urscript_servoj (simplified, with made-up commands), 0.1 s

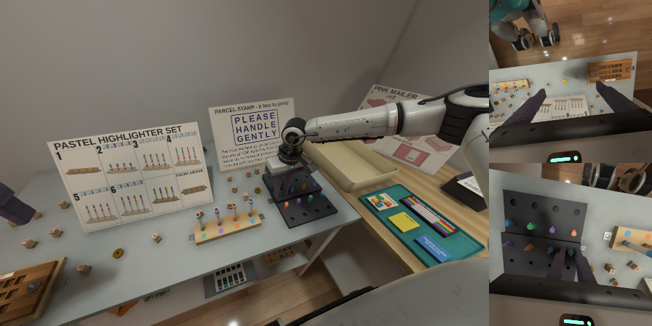R joints 101 50 -120 100 -86 68 -133, 463 -278 823, -1 0 -100, 2 100 0, 26. L joints 125 64 -96 109 -67 109 -132, 380 315 1093, 0 0 -100, 0 100 0, 128. Torso joints 337. Base. Head -19 42. Camera 149 -27 1312, 70 -24 -67, -33 -95 0
right: servoj([1.7710, 0.8758, -2.0976, 1.7387, -1.4932, 1.1864, -2.3128])
right: rq_move(204)
left: servoj([2.1854, 1.1171, -1.6824, 1.8986, -1.1631, 1.8961, -2.3055])
left: rq_move(0)
set_torso([0.337])
set_base([0.000, 0.000, 0.0000])
set_head([-0.3318, 0.7341])

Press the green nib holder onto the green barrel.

right: servoj([1.7700, 0.8748, -2.0976, 1.7376, -1.4934, 1.1862, -2.3132])
right: rq_move(255)
set_head([-0.3290, 0.7332])
